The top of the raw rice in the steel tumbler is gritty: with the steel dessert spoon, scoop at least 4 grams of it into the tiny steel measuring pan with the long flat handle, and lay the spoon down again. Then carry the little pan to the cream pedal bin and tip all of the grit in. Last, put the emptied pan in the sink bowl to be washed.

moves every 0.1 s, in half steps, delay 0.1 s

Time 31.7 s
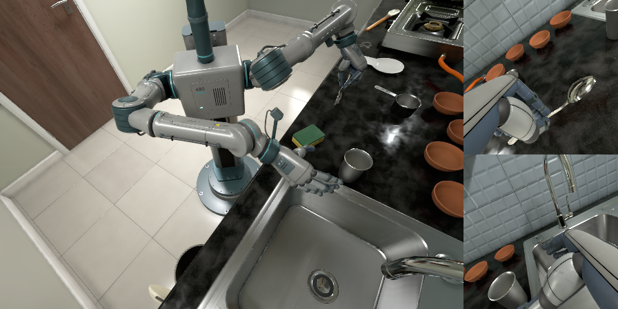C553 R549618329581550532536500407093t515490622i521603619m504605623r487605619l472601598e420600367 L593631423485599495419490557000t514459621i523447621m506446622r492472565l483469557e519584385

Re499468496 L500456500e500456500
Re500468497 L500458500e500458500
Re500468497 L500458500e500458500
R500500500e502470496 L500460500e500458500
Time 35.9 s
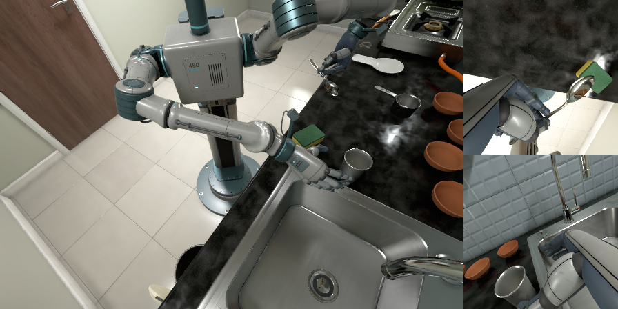C553 R561625334581550531535500406090t515495622i521599620m504600623r488600619l472598600e430586365 L568615421411533469470406486000t514459621i523447621m506446622r492472565l483469557e532555391

R529518513 L486506501504486519500e514492509
R521514509500502500500 L490506500504490512500
R514508505 L493504500501496509500
L496500501501498504500
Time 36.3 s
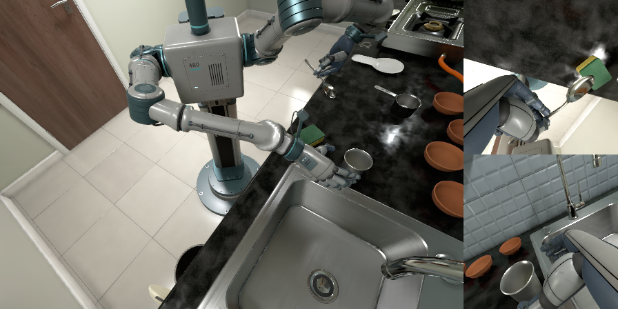C553 R567629337581550530534500406090t515495622i521599620m504600623r488600619l472598600e435591365 L565615421411523461484403481000t514459621i523447621m506446622r492472565l483469557e535553393

R501500502
L500500500
hold
R502500499
R506504501
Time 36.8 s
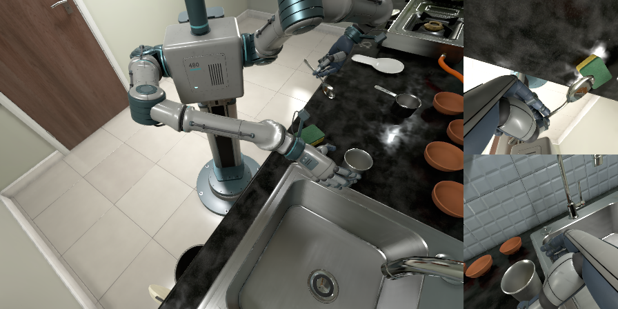C553 R567629337581550530534500406090t515495622i521599620m504600623r488600619l472598600e436591366 L565615421411522461485403480000t514459621i523447621m506446622r492472565l483469557e535553393

R511508505
R520516508
R528522512
R534528513498500501500
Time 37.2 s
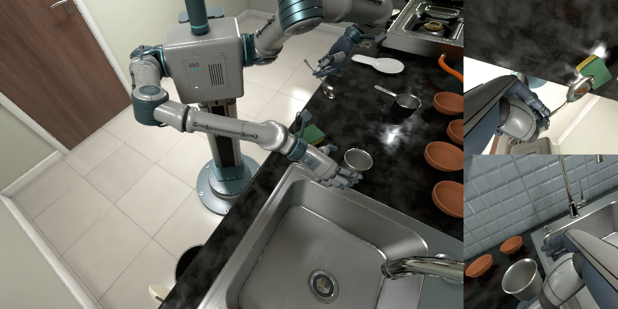C553 R569630338581550530534500406090t515495622i521599620m504600623r488600619l472598600e438593366 L565615421411522461485403481000t514459621i523447621m506446622r492472565l483469557e535553393

R535528511
R534528513
R530524511
R523520508
